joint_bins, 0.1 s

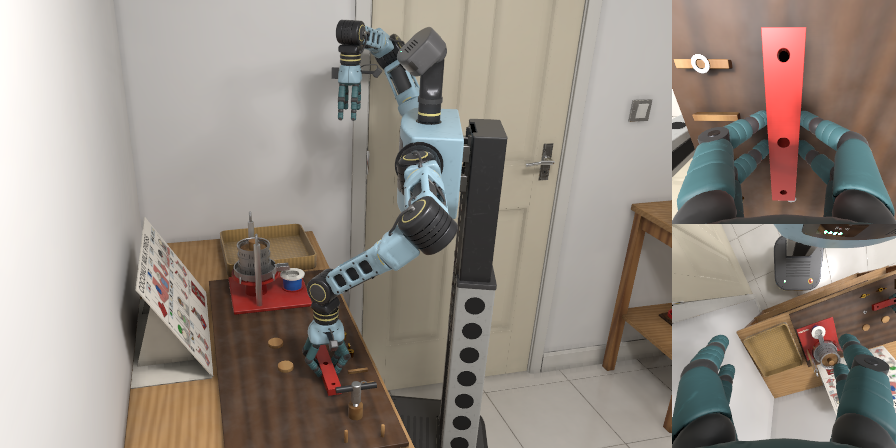R joints 151 43 -99 113 -35 103 163, 281 -129 526, 0 0 -100, 0 100 0, 112, tips 19 -66 131, 19 66 131, -19 66 131, -19 -66 131. L joints 78 99 -122 117 -112 51 46, 267 436 32, -1 0 -100, 94 34 -1, 25, tips 19 20 130, 19 -21 131, -19 -21 131, -19 21 131. Torso joints 776. Base. Camera 87 1698 967, 11 -91 -40, -99 -13 1

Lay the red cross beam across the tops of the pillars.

128 128 128 128 128 128 128 255 128 128 128 128 128 128 128 128 128 128 128 128 131 128 135 136 130 139 133 23 128 128 128 128 128 128 128 128 128 128 128 128 128 128 128 128
